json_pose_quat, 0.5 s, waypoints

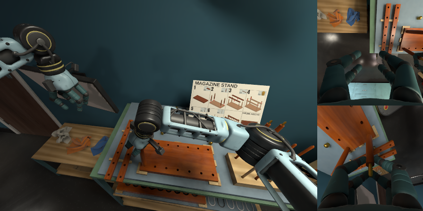R 373 127 986, 13 28 -95, -86 51 3, 11, tips 19 -13 130, 19 13 130, -19 5 128, -19 -5 128. L 432 371 1126, 0 0 -100, 0 -100 0, 39, tips 19 27 131, 19 -27 131, -19 -27 131, -19 27 131. Base. Head 7 41. Camera 137 13 1418, 75 10 -66, 13 -99 0
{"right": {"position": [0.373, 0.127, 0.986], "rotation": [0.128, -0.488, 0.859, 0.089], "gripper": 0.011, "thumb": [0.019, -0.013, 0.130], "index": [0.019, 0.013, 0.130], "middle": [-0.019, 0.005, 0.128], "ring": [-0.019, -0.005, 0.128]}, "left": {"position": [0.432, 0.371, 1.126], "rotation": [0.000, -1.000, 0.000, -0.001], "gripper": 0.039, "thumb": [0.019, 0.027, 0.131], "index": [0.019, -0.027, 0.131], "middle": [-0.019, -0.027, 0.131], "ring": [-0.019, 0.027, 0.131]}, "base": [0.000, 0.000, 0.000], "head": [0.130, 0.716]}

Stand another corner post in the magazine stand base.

{"right": {"position": [0.371, 0.124, 0.973], "rotation": [0.136, -0.489, 0.856, 0.093], "gripper": 0.000, "thumb": [0.019, 0.003, 0.122], "index": [0.019, -0.018, 0.111], "middle": [-0.019, -0.016, 0.114], "ring": [-0.019, 0.016, 0.114]}, "left": {"rotation": [0.001, -1.000, 0.000, -0.001], "thumb": [0.019, 0.028, 0.131], "index": [0.019, -0.028, 0.131], "middle": [-0.019, -0.028, 0.131], "ring": [-0.019, 0.028, 0.131]}}
